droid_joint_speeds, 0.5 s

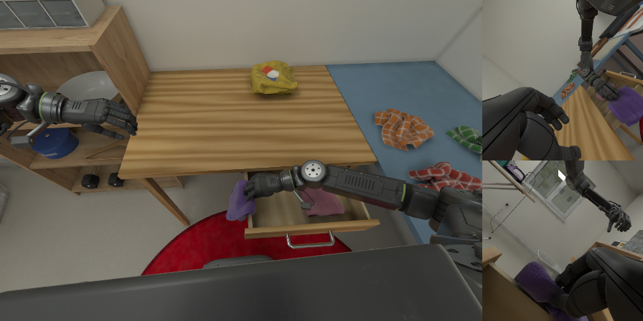R joints 31 56 -71 112 124 -31 -86, 340 -58 773, 1 52 -85, 2 85 52, 2, tips 12 34 104, 20 47 106, 3 50 107, -11 42 103, -23 41 92. L joints 71 75 -74 99 -34 66 95, 451 246 982, 8 -43 -90, 5 90 -43, 31, tips 13 -18 104, 18 -61 105, 3 -61 105, -11 -61 102, -23 -63 91. Torso joints 672. Base. Head -6 57. Camera 122 -6 1333, 54 -5 -84, -10 -100 0

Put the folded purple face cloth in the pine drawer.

[-0.06, 0.04, 0.06, -0.02, 0.07, -0.06, -0.09, 1.00, 0.000, 0.000, 0.000, 0.000, 0.000, 0.000, 0.000, 0.000, 0.000, 0.000, 0.000, 0.000, 0.000, 0.000, 0.000, 0.00, 0.00, 0.00, 0.00, 0.00, 0.00, 0.00, 0.62, 0.000, 0.000, 0.000, 0.000, 0.000, 0.000, 0.000, 0.000, 0.000, 0.000, 0.000, 0.000, 0.000, 0.000, 0.000, 0.000, 0.000, 0.000, 0.000, 0.00, 0.00]
